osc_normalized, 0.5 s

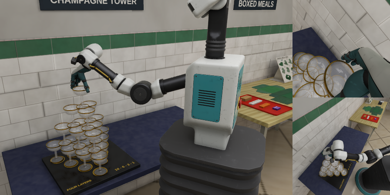R 682 -113 439, 0 -1 -100, 98 -19 0, 96, tips 15 -12 123, 21 105 125, 4 107 125, -13 106 122, -28 105 102. Base. Camera -160 860 825, 41 -85 -33, -90 -43 0

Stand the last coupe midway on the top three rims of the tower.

[-0.082, -0.219, 0.271, 0.008, 0.014, 0.000, -1.00, 0.000, 0.000, 0.000, 0.000, 0.000, 0.000, 0.000, 0.000, 0.000, 0.000, 0.000, 0.000, 0.000, 0.000, 0.000, 0.000, 0.000, 0.000]
